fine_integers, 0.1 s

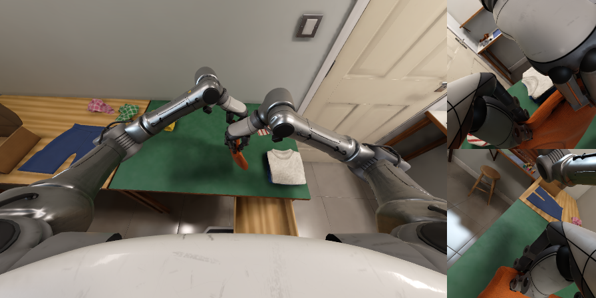R 453 -49 1008, 0 0 -100, 2 100 0, 0, tips 17 39 135, 26 55 136, 5 57 137, -11 52 132. L 565 -53 1009, 0 0 -100, 2 100 0, 0, tips 17 -42 135, 25 -57 136, 5 -55 135, -11 -51 131. Base. Head 0 56. Camera 127 0 1498, 56 0 -83, 0 -100 0
45305,-4851,100824,-345,-31366,37,40,1662,3946,13515,2573,5487,13595,517,5725,13656,-1118,5213,13161,56533,-5265,100890,361,31367,-77,0,1701,-4155,13469,2533,-5652,13644,518,-5537,13547,-1113,-5150,13111,0,0,0,25,9785

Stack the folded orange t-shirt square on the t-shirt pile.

45351,-4846,100804,-352,-31357,27,0,2195,8077,11391,1891,3158,12407,537,4360,12917,-1116,5129,13123,56623,-5247,100844,355,31368,-57,0,2244,-8032,11411,1945,-3161,12447,560,-4359,12861,-1111,-5140,13177,-1103,-5412,2,27,9784
